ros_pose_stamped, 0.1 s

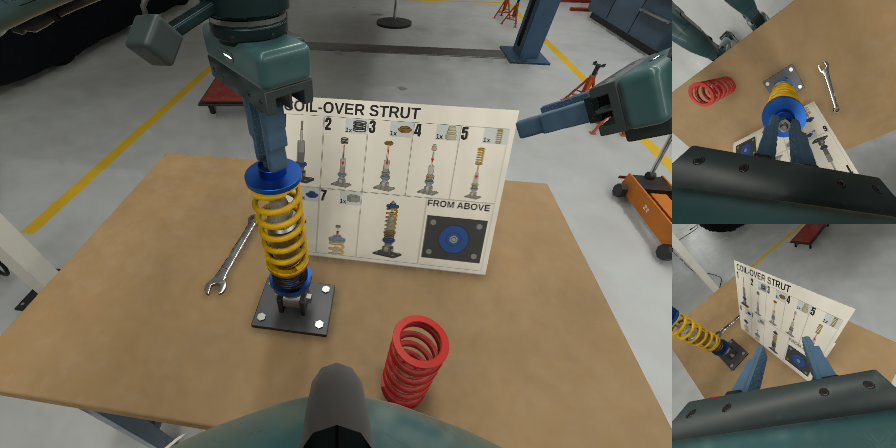R 480 -247 331, 60 49 -63, 64 -77 0, 50. L 422 73 319, 0 0 -100, 78 62 0, 16. Base. Head 0 45. Camera 111 0 521, 71 0 -71, 0 -100 0
right_pose: {position: {x: 0.4801, y: -0.2475, z: 0.3308}, orientation: {x: -0.850, y: -0.308, z: -0.403, w: 0.145}}
right_gripper: {position: 0.0500}
left_pose: {position: {x: 0.4222, y: 0.0728, z: 0.3189}, orientation: {x: -0.433, y: -0.901, z: -0.001, w: 0.000}}
left_gripper: {position: 0.0160}
base: {forward: 0.0000, left: 0.0000, turn_left: 0.000}
head: {pan: 0.002, tilt: 0.785}

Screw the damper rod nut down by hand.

right_pose: {position: {x: 0.4799, y: -0.2472, z: 0.3311}, orientation: {x: -0.850, y: -0.308, z: -0.403, w: 0.145}}
left_pose: {position: {x: 0.4212, y: 0.0739, z: 0.3189}, orientation: {x: -0.429, y: -0.903, z: -0.001, w: 0.000}}
left_gripper: {position: 0.0290}
